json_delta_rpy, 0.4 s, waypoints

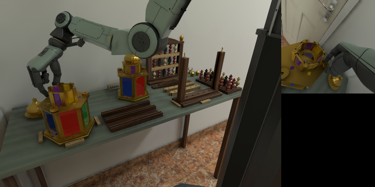R 632 -62 155, 1 1 -100, 54 84 2, 7, tips 14 38 149, 27 73 151, 8 54 84, -13 50 75. Base. Camera 201 469 423, 14 -89 -43, -99 -15 -1

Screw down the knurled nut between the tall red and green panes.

{"arm": {"position": {"x": -1.1, "y": 0.5, "z": 0.3}, "grip": 0.05, "thumb": {"thumb_x": 6.8, "thumb_y": -4.2, "thumb_z": 0.2}, "index": {"index_x": -6.7, "index_y": 3.9, "index_z": -0.2}, "middle": {"middle_x": 0.0, "middle_y": -0.1, "middle_z": 0.0}, "ring": {"ring_x": 0.0, "ring_y": 0.0, "ring_z": 0.1}}, "base": {"forward": -0.1, "left": 0.0, "turn_left": 0.0}}
